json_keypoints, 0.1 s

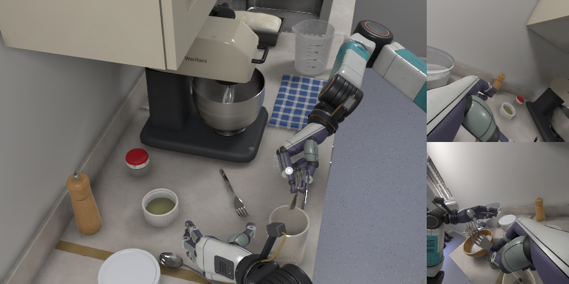R 365 122 251, -35 76 -55, 91 42 0, 0, tips 16 44 122, 16 61 122, 7 33 71, -8 29 64, -17 31 57. L 476 275 249, 30 -85 -43, -94 -35 3, 93, tips 15 10 122, 21 -103 119, 4 -105 123, -13 -106 119, -28 -102 98. Camera 251 820 1003, 29 -68 -67, -92 -38 -2
{"right": {"points": [406.6, 31.0, 317.4, 355.4, 117.5, 251.0, 373.6, 125.9, 251.0], "thumb": [16.0, 43.9, 121.6], "index": [15.9, 61.0, 122.0], "middle": [6.9, 33.0, 71.4], "ring": [-8.1, 28.8, 64.2], "little": [-17.0, 30.8, 56.6]}, "left": {"points": [440.6, 376.7, 300.8, 423.4, 255.0, 250.7, 529.4, 294.2, 247.0], "thumb": [15.0, 9.8, 122.0], "index": [21.3, -103.4, 119.1], "middle": [4.0, -104.9, 122.9], "ring": [-12.6, -105.6, 119.4], "little": [-28.4, -101.5, 98.4]}}

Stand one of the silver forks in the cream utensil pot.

{"right": {"points": [410.0, 29.9, 300.0, 359.9, 114.2, 230.1, 378.2, 122.7, 230.2], "thumb": [16.2, 52.4, 118.5], "index": [16.8, 54.3, 121.0], "middle": [7.0, 32.3, 70.9], "ring": [-8.0, 29.3, 62.6], "little": [-16.7, 31.2, 57.6]}, "left": {"points": [440.6, 376.7, 300.7, 423.5, 255.0, 250.7, 529.5, 294.2, 246.9]}}
